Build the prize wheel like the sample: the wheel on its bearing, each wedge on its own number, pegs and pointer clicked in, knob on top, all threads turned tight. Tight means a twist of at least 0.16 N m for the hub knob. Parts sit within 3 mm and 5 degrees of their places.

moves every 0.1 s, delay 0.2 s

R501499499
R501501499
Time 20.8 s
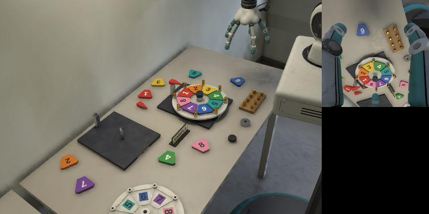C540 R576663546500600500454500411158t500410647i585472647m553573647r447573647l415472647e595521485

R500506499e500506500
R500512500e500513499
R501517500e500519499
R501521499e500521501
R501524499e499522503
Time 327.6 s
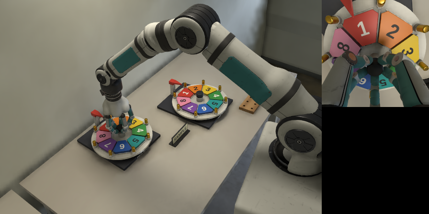C540 R444709473500600500594500467026t500478646i520493647m512517646r487516646l479493647e515589427

hold
hold
hold
R501499500
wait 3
R500499501t500510496i485502493m492490494r509491494l516502493
R500499501500499500500t500504498i493501497m496495497r504496497l507501497
R500499501t500499500i500499500m500499500r500499500l500499500
R500499501500499500500i501500500m501500500r500501500
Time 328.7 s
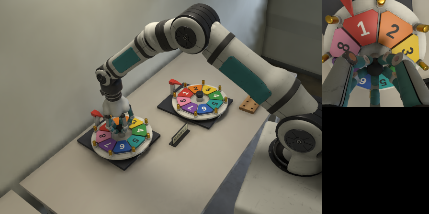C540 R444709473500600500594500467027t500478646i521493647m512517647r487517647l479493647e515589427

Rt500499500i501499500m501500500l500499500
R500500501501495501500m501500499r500500499l500500499
R500500501500478501500t500498499i501499499m501501499r499501499l498499499
R501499501500459500500t500497499i503498499m502502499r499503499l496498499
R501499501500451500500t500498500i503499500m502502499r499503499l497499500
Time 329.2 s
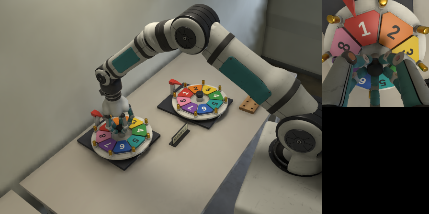C540 R444709473500600500597500476031t500476646i523493647m513519647r485518647l477492647e515589427

R501499500500449500500
R502499500500449500500t500499500i502500500m502502500r499502500
R502499499500449500500t500499500r500501501
R501499500500450500500m501501501
R501499500500450500500
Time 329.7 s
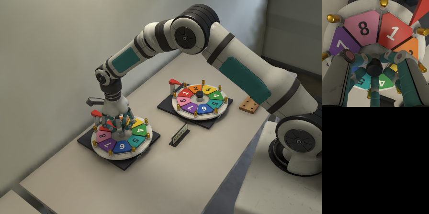C540 R444709474500600500577500564038t500474646i526492646m516522646r483522646l474491646e515589427

R501499500500449500500
R501499500500449500500
R501499500500450500500
R501499500500450500500
R501499500500449500500
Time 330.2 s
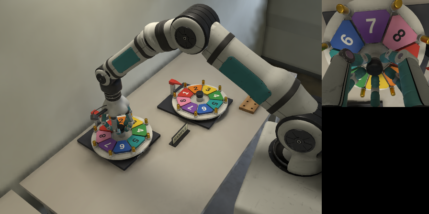C540 R444709473500600500491500600039t500473646i526492646m516522647r483522647l474491646e515589427

R501499500500449500500
R501499500500450500500
R501499500500450500500
R501499500500449500500
R502499500500449500500
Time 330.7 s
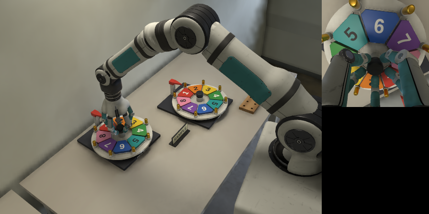C540 R443709473500600500413500550039t500473646i526492646m516522647r483522647l474491646e515589427

R502499500500449500500
R501499500500450500500
R501499500500450500500
R501500500500449500500
R501499500500449500500
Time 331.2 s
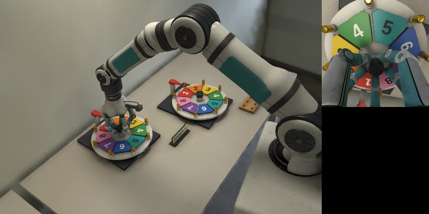C540 R444709473500600500410500456039t500473646i526492646m516522647r483522647l474491646e515589427

R501499500501450500500
R501499500501450500500
R501499500500449500500
R501499500500449500500
R501499500500450500500
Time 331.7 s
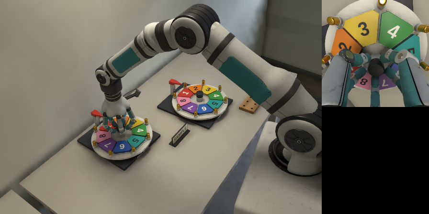C540 R444709473500600500485500401039t500473646i526492646m516522647r483522647l474491646e515589427

R501499500500450500500
R501499500500456500500
R501499500500475500500
R501499500500492500500
hold
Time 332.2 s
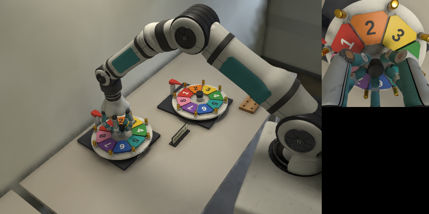C540 R444709473500600500566500425039t500473646i526492646m516522647r483522647l474491646e515589427

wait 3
R502499500
hold
R502498500
hold
hold
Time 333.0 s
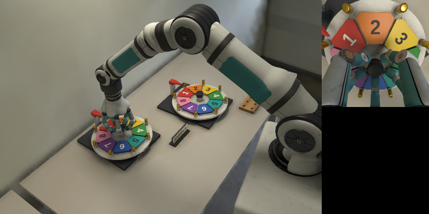C540 R444709473500600500568500427039t500473646i526492646m516522647r483522647l474491646e515588427

Rm499499500r501499500
R501499500500501500500t500503501i497501500m497496500r503496500l503502500
Rt500504501i496501501r504496500l504502501
R501499500500504500500t500504500i496501500m497495500r504496500l504502500
R501499500500522501500t500505500i495501500m496495500r501500500l505501500
R501500501500542501500t500506500i494502500m496495500l506502500
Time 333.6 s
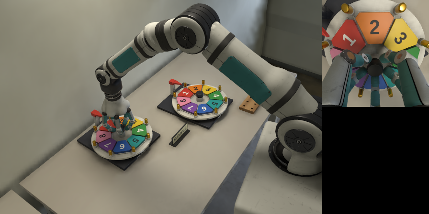C540 R444708473500600500567500426032t500476647i524492647m514519647r486520647l476492647e515588427

R501499501500550500500t500500499m499500499r499499499l501500500
R501500500500551500500t500503498i495502497m495494496r505491496l506501497
R501500500500550500500t500507496i490503494m492488492r509486493l512502493
R501499501500550500500t500511495i486505491m489485490r511483491l517504491
R501499501500551500500
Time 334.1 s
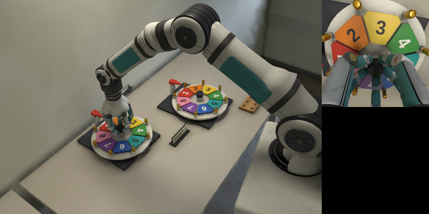C540 R444709473500600500493500400029t500478647i520493647m513518647r487520647l478494647e515588427

R501499501500551501500t500510495l515504492
R501498501500551501500r509485492
R501498501500551500500
R501498502500551500500
R501498502500550500500
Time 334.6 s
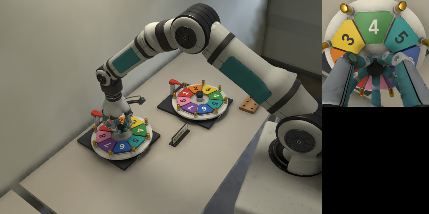C540 R444709473500600500414500450027t500479646i520493646m513516647r488519647l479494646e515588427

R501498502500550500500
R501498502500551500500i486507492m488488492
R501498502500551500500
R502498502500551500500
R502498502500551501500
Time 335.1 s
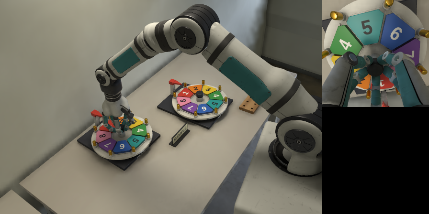C540 R444709473500600500409500542027t500479646i520492646m513516647r488519647l479494646e515589427

R502498502501551501500
R502498502500551500500
R502498502500550500500i486508492m488488491
R502499502500550500500
R502498501500551500500
